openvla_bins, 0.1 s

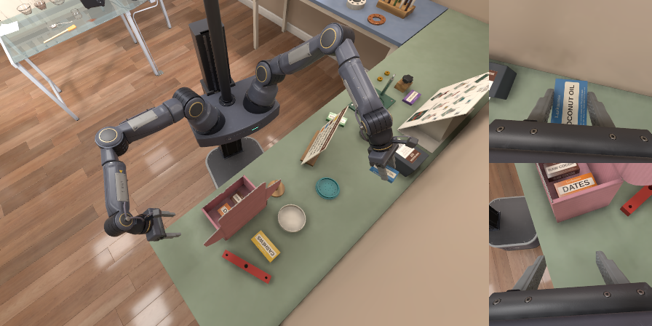R -280 246 918, 55 23 80, 40 77 -49, 78. L 520 30 830, 49 71 51, -66 68 -32, 51. Base. Camera 1028, -5 -47 -88

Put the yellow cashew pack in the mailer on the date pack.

128 128 128 128 128 128 180 127 128 128 128 128 128 104 130 115 133
